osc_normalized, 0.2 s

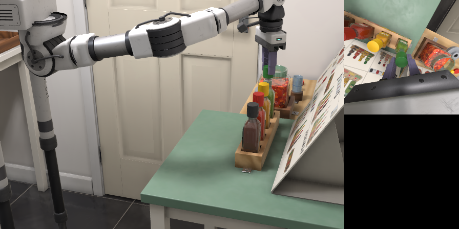R 845 221 197, 0 0 -100, -48 88 0, 29. Base. Camera 892 -1272 712, -21 89 -41, 98 22 -3

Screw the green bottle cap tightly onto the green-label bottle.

[0.000, -0.001, 0.000, -0.004, 0.002, 0.010, 0.99, 0.000, 0.000, 0.000]
